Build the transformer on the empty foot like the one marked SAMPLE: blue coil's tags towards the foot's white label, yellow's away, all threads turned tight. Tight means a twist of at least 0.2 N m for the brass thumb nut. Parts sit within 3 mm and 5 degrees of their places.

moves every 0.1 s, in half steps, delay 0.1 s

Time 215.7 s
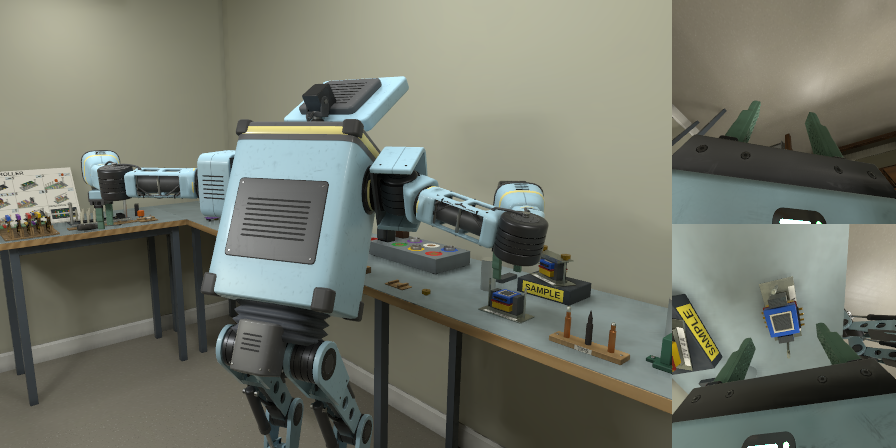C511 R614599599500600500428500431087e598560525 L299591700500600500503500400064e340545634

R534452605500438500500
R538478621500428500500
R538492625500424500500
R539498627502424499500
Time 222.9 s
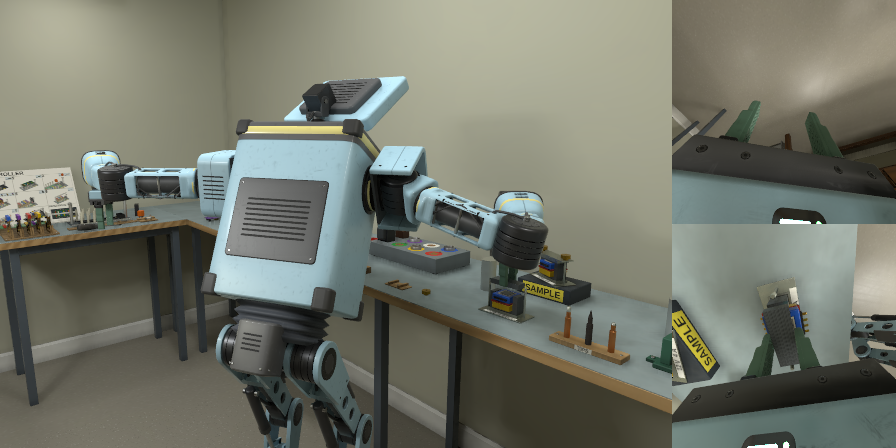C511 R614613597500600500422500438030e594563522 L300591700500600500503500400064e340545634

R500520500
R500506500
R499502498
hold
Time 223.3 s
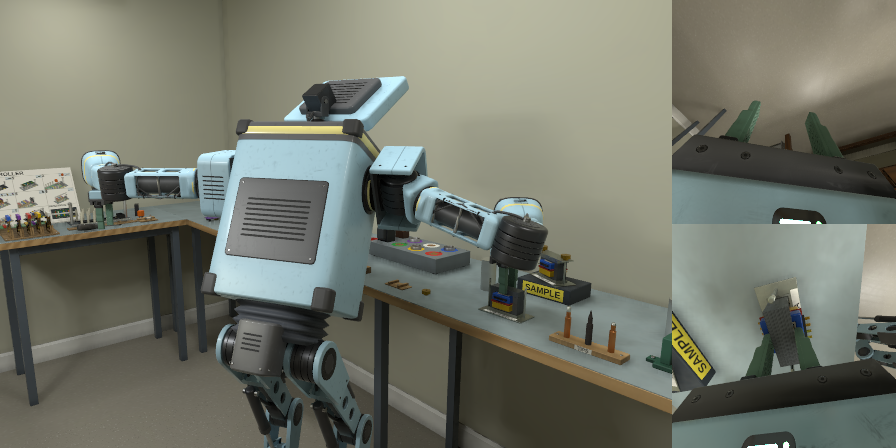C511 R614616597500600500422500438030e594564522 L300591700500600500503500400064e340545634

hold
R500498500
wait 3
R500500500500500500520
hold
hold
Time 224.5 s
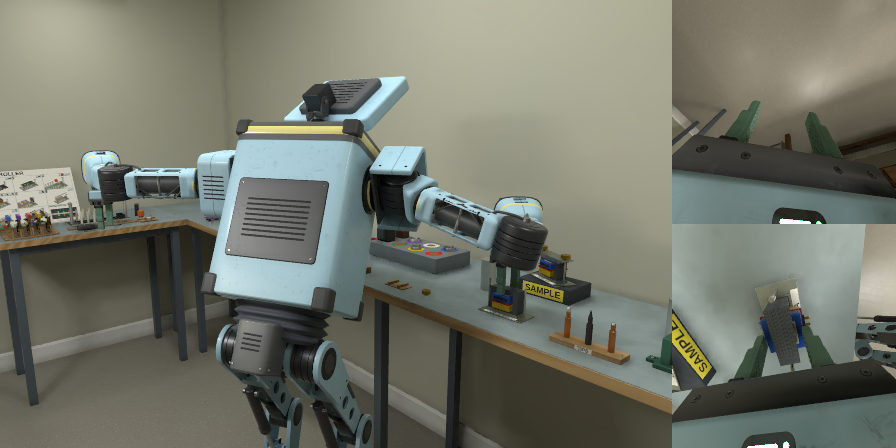C511 R614614597500600500422500438050e594564522 L299591700500600500503500400064e340545634

R500414500 L495502496
R500402500e518478511
R500420500e516468505
R500448500
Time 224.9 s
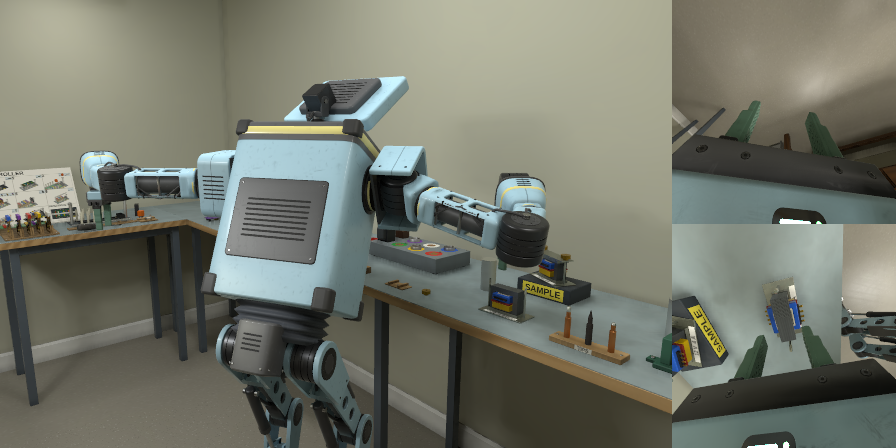C511 R614595597500600500422500437050e597560524 L298592699500600500503500400064e340545634

R500476500
hold
R500500500
hold
B500500499
B500499493
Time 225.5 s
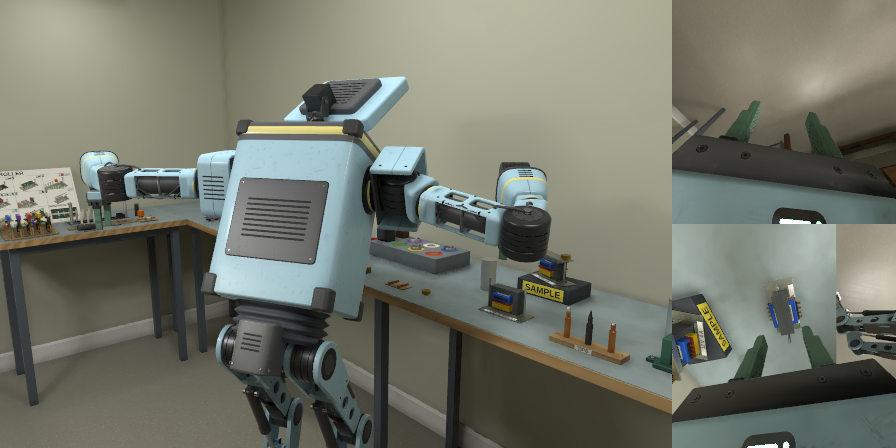C511 R614592597500600500422500437050e598559524 L298592699500600500503500400064e340545634

B500498484
B500497474
B500497465
B500496456
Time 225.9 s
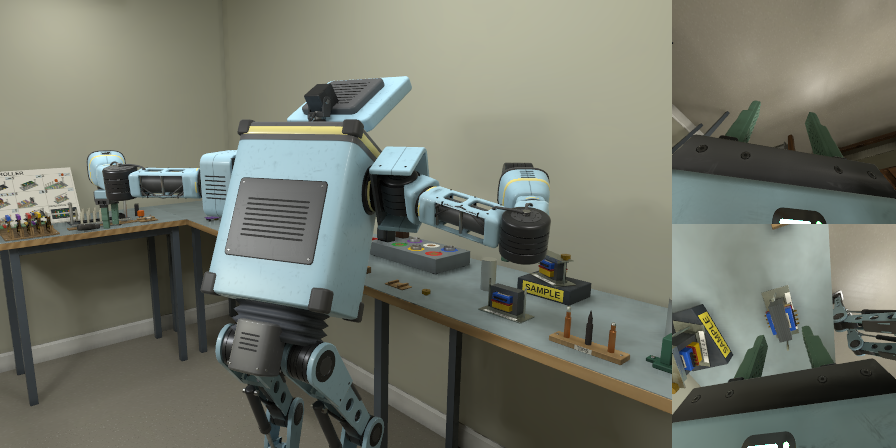C511 R615592590500600500419500441050e595559519 L304592706500600500499500400064e342545640

B500495448
B500494441
B499493435
B499492430
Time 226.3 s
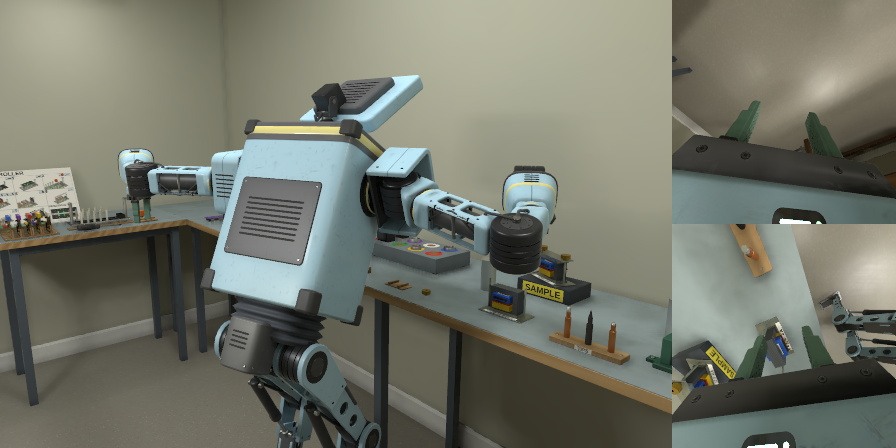C511 R615592568500600500411500454050e584559501 L325592730500600500484500401064e353545659

B500492426
B500492422
B499492420
B499492420
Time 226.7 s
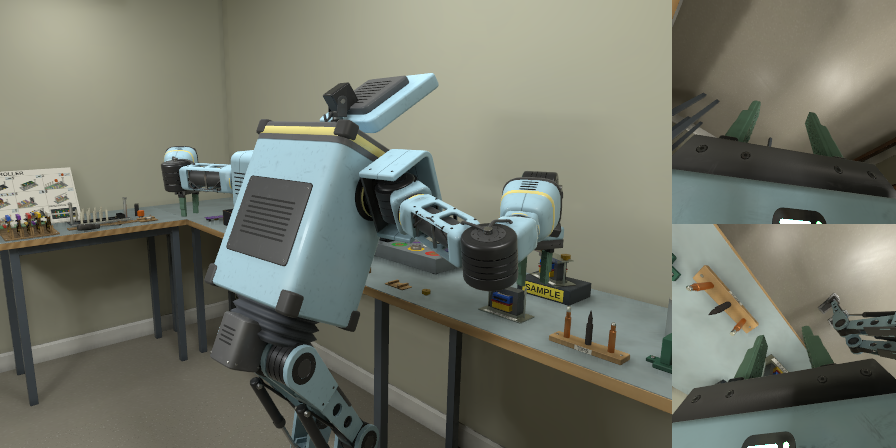C511 R609592536500600500403500475050e564559477 L363592759500600500462500407064e374545682

B499492420
B500492421
B500492424
B500492428
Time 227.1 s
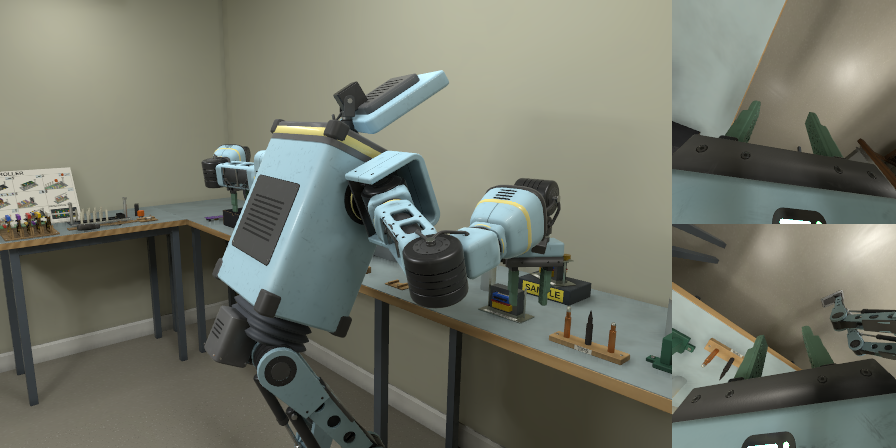C511 R592592500500600500400500502050e529559454 L415592781500600500439500421064e409545706

B499493432
B499494438
B500494445
B500495453
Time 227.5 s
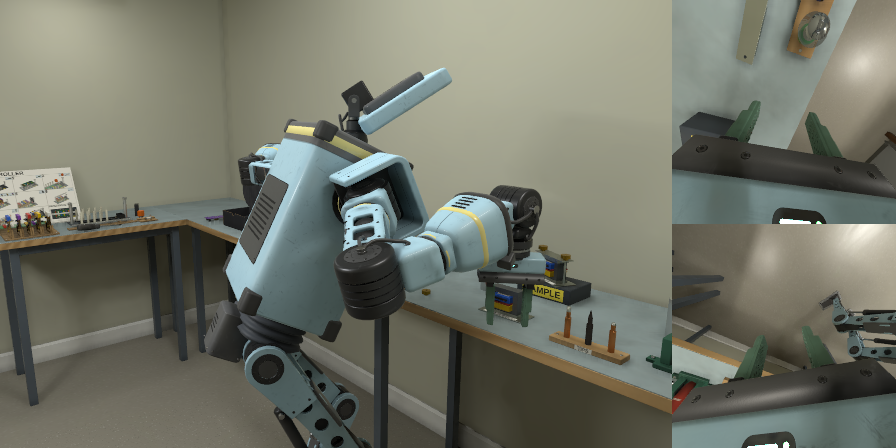C511 R574592478500600500402500522050e504559444 L456592788500600500424500435064e434545716

B500496461
B500497469
L498500501 B500498478
B500499488
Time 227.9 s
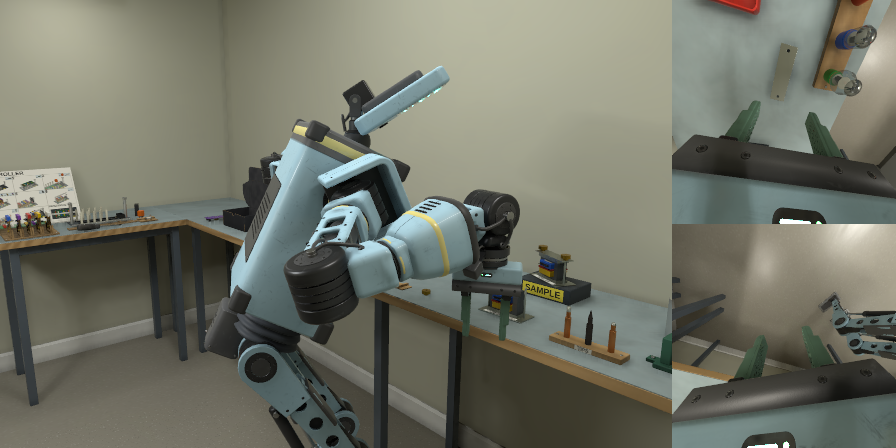C511 R562592467500600500405500533050e491559442 L480592788500600500417500444064e448545719

hold
hold
hold
hold
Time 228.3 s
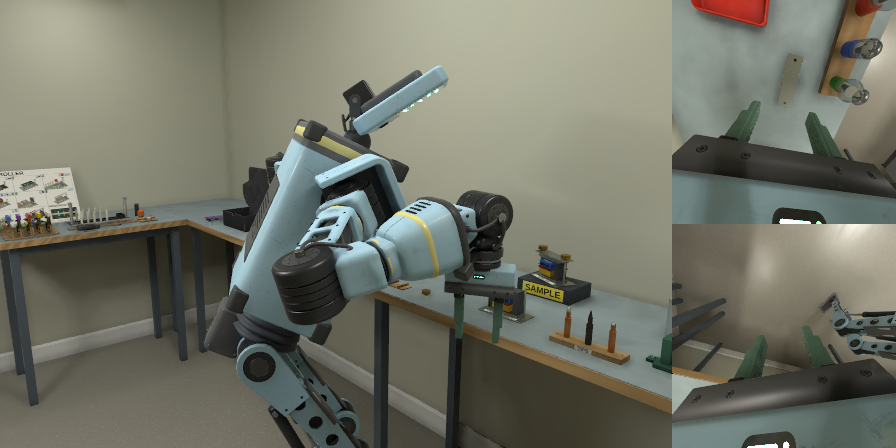C511 R560592466500600500406500534050e490559442 L482592788500600500417500445064e448545719

hold
L495518498
L489540497
L486568496500498500500
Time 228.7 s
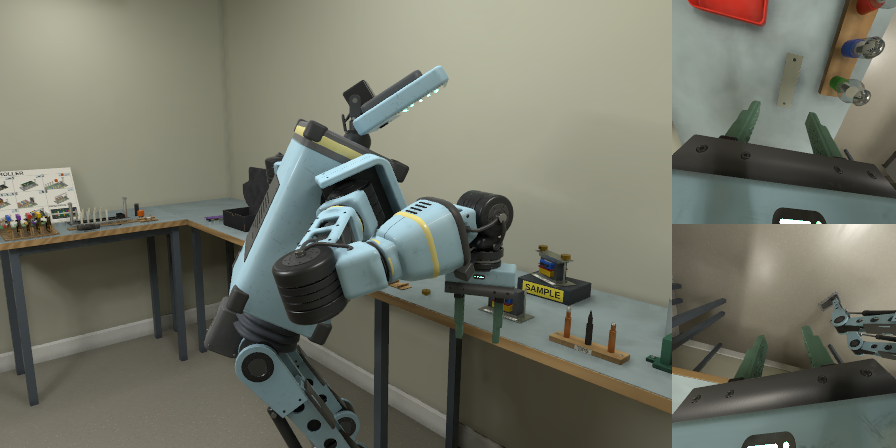C511 R560592466500600500406500534050e490559442 L481596788500600500417500445064e447546718

L488586495
L492580498
L496560500
L500538500
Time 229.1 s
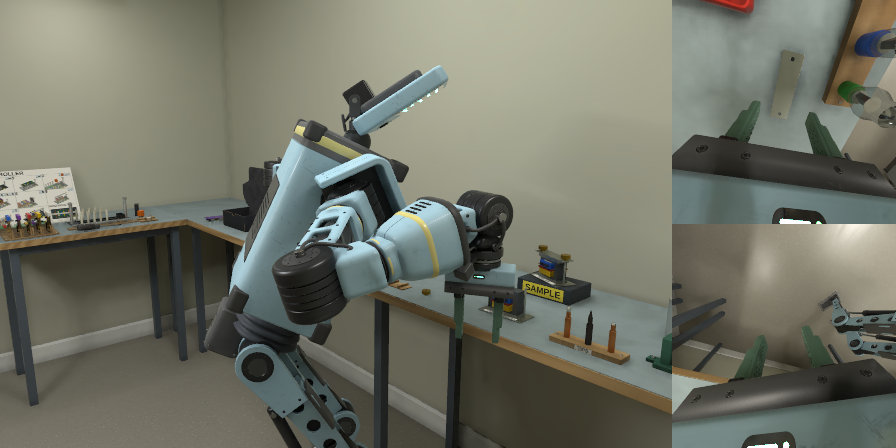C511 R560592466500600500406500534050e490559442 L479611787500600500417500444064e446549717

L500524500
L500514500
L500506500
hold
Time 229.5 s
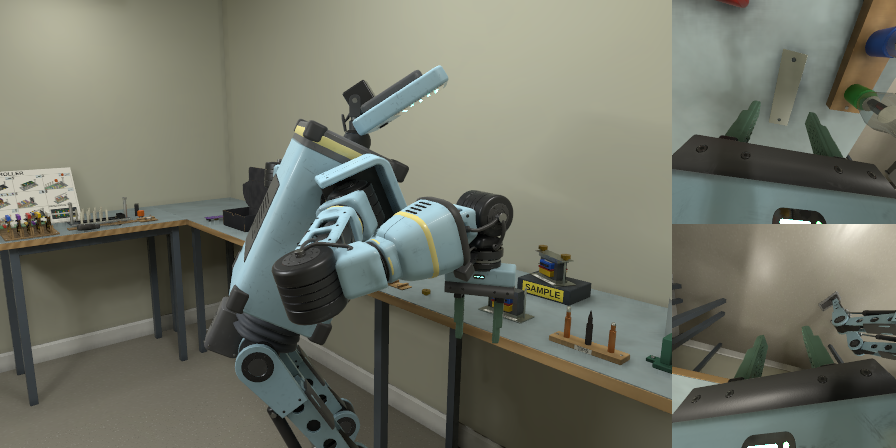C511 R560592466500600500406500534050e490559442 L479616787500600500417500444064e447550718

hold
L503518496500498500500
L505538493e500516500
L507554492e501518502
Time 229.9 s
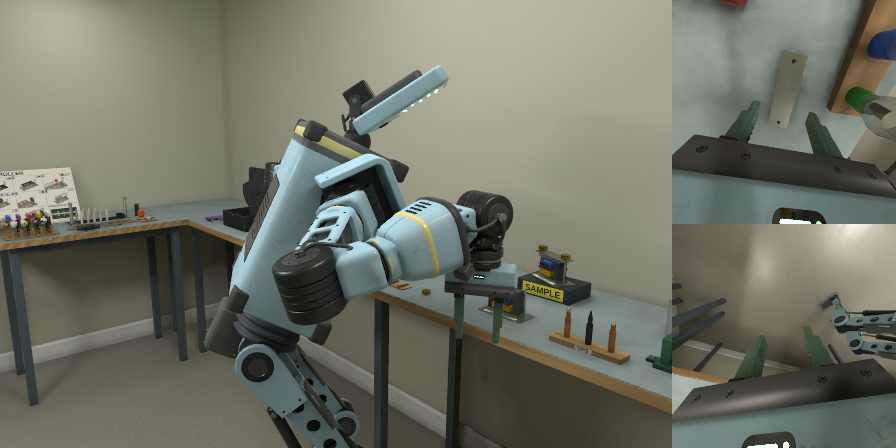C511 R560592466500600500406500534050e490559442 L480620786500600500418500443064e447552717

L505562493e508518502
L502552495e505516502
L501532497
L500514500
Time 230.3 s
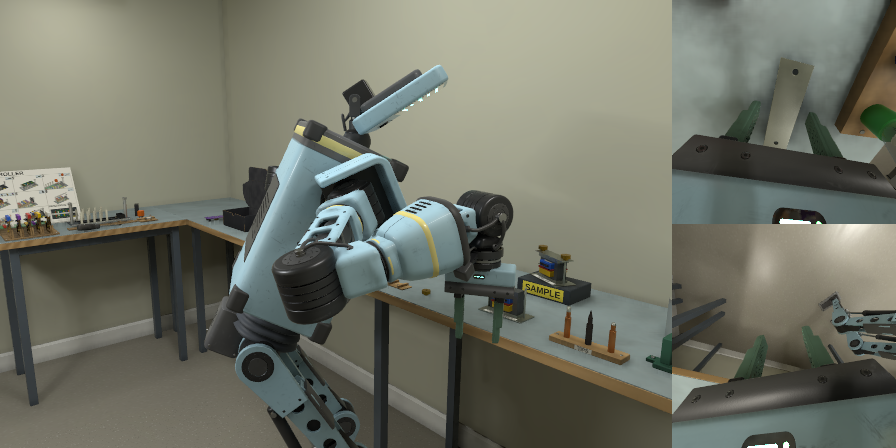C511 R560592466500600500406500534050e490559442 L480630785500600500418500443064e448555718

hold
hold
hold
L500500500500500500460
L500500500500500500460
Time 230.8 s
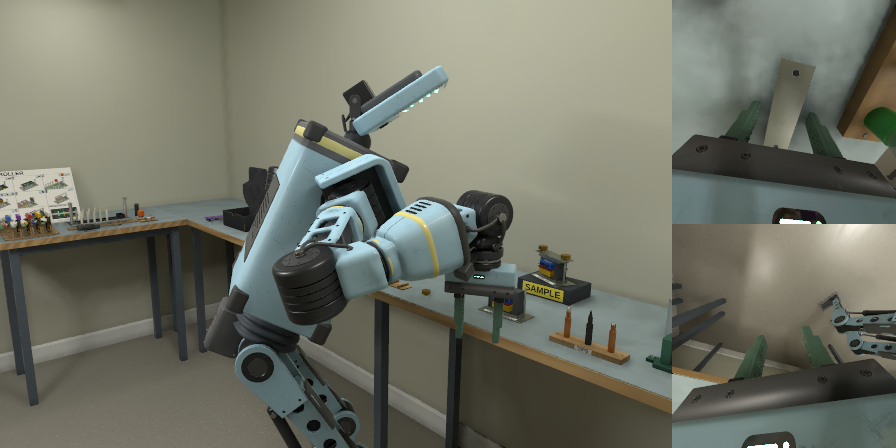C511 R560592466500600500406500534050e490559442 L480631785500600500418500443063e448555718

L500500500500500500460
L500500500500500500460
L500500500500500500462
hold
L500488500
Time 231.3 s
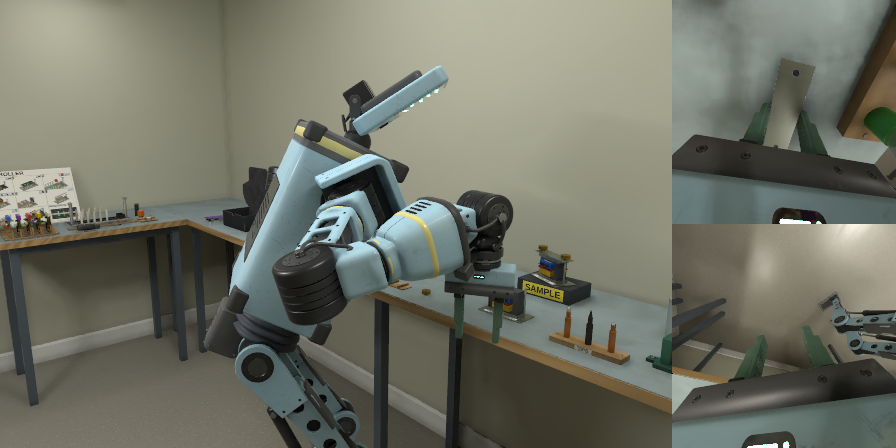C511 R560592466500600500406500534050e490559442 L480631785500600500418500443037e448555718

L500468500
L500436500
L500404500
L504384495498502501500e486472492
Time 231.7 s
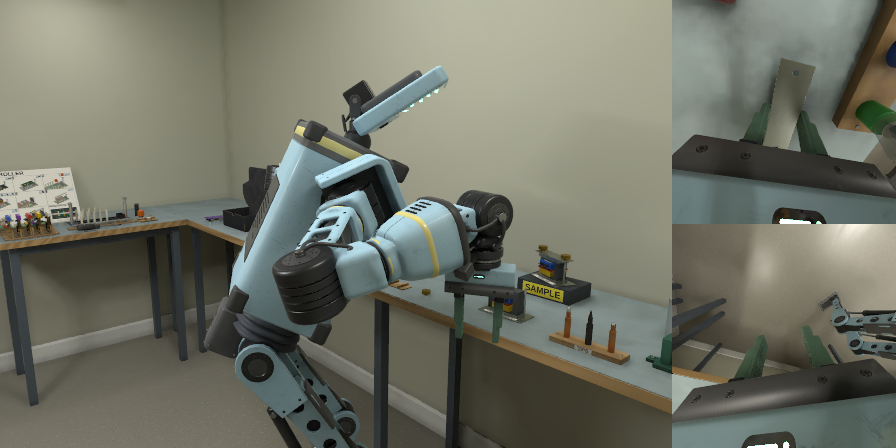C511 R560592466500600500406500534050e490559442 L480621786500600500418501443037e446551717

L510378485498506501500e486474492
L529390465500512500500e482476489
L550414438500518500500e478482485
L568444416498528501500e481492486
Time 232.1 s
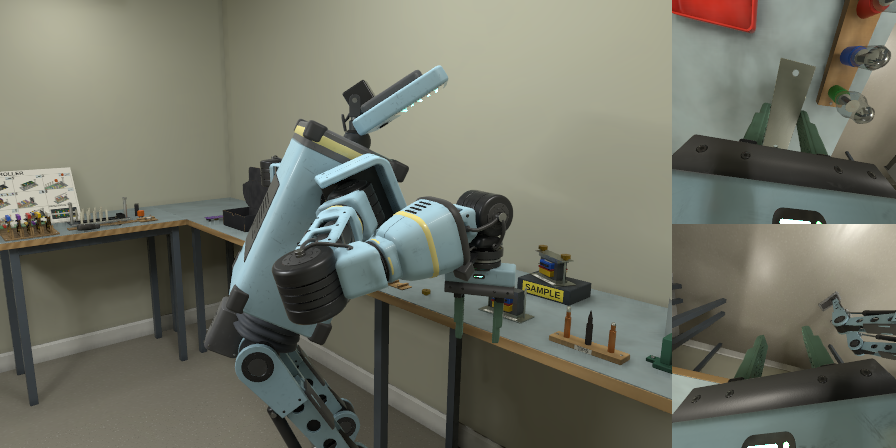C511 R560592466500600500406500534050e490559442 L483599782500600500415500447037e443547715

L579472403498536501500e484500488
L583490398497544499500e492504493
L583498398497550499500e500504500
L582502397497556499500e508504507
